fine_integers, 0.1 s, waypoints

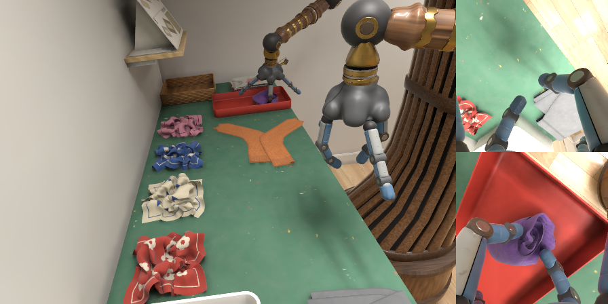R 499 -425 54, 2 -25 -97, 17 96 -24, 45, tips 0 -32 179, 145 0 159, 0 32 179, -146 0 157. L 490 483 249, 0 0 -100, -100 -7 0, 35, tips 0 28 179, 146 0 157, 0 -27 178, -143 0 160. Base. Camera 762 1029 644, -1 -85 -52, -99 7 -10
49901,-42503,5358,2550,30689,-3798,4489,0,-3229,17903,14466,-9,15886,0,3220,17896,-14586,2,15750,49013,48329,24885,22936,-21452,-66,3537,0,2753,17898,14619,-4,15741,-22,-2744,17842,-14286,18,16039,0,0,0

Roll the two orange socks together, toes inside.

49777,-41491,5358,1805,31196,-1172,4482,0,-3286,17882,14639,-10,15737,-29,3288,17872,-14573,2,15754,49007,48352,24876,23041,-21351,-49,3535,0,2843,17930,14644,-4,15755,-26,-2731,17845,-14629,18,15694,3,-81,-1
